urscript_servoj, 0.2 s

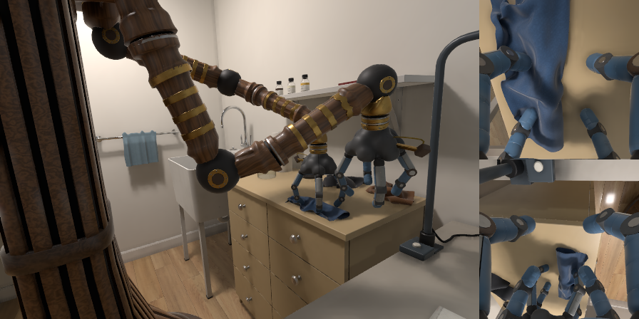R joints -5 15 33 109 5 -114 -158, 615 -408 269, 21 13 -97, -67 74 -5, 89, tips 0 -54 179, 54 0 179, 0 54 179, -54 0 179. L joints -7 71 -109 61 82 -65 -64, 646 -192 166, 0 0 -100, 72 69 0, 100, tips 0 60 179, 60 0 179, 0 -60 179, -60 0 179. Torso joints 464. Base. Camera 0 -781 494, 48 86 -18, 86 -50 -7
servoj([-0.0807, 0.2604, 0.5692, 1.9060, 0.0837, -1.9939, -2.7600]) # right
rq_move(139) # right
set_thumb([0.000, -0.054, 0.179]) # right
set_index([0.054, 0.000, 0.179]) # right
set_middle([0.000, 0.054, 0.179]) # right
set_ring([-0.054, 0.000, 0.179]) # right
servoj([-0.1202, 1.2445, -1.9013, 1.0600, 1.4257, -1.1302, -1.1115]) # left
rq_move(124) # left
set_thumb([0.000, 0.060, 0.179]) # left
set_index([0.060, 0.000, 0.179]) # left
set_middle([0.000, -0.060, 0.179]) # left
set_ring([-0.060, 0.000, 0.179]) # left
set_torso([0.464])
set_base([0.000, 0.000, 0.0000])

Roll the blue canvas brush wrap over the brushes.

set_index([0.055, 0.000, 0.179]) # right
set_middle([0.000, 0.055, 0.179]) # right
set_ring([-0.055, 0.000, 0.179]) # right
servoj([-0.1146, 1.2503, -1.8988, 1.0733, 1.4252, -1.1378, -1.0971]) # left
rq_move(133) # left
set_thumb([0.000, 0.055, 0.179]) # left
set_index([0.055, 0.000, 0.179]) # left
set_middle([0.000, -0.054, 0.179]) # left
set_ring([-0.054, 0.000, 0.179]) # left
set_base([0.000, 0.000, -0.0001])
